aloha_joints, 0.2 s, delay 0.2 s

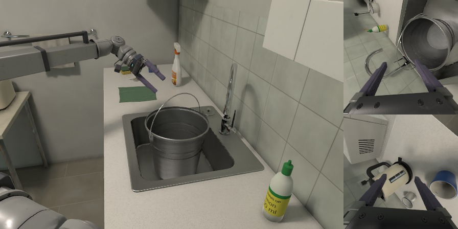R joints 83 18 2 0 -50 -72, 124 -740 199, 8 -64 -77, 22 76 -61, 80. L joints -15 193 167 55 -75 -2, 798 -225 249, 5 -83 -56, 18 56 -81, 80. Torso joints 802. Camera 38 -740 628, 75 44 -50, 52 -86 2
[-0.261, 0.193, 0.167, 0.956, -1.302, -0.031, 1.00, 1.443, 0.018, 0.002, 0.001, -0.870, -1.249, 1.00, 0.802]

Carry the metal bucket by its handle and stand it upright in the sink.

[-0.206, 0.184, 0.159, 0.970, -1.348, -0.065, 1.00, 1.442, 0.018, 0.002, 0.001, -0.871, -1.249, 1.00, 0.802]
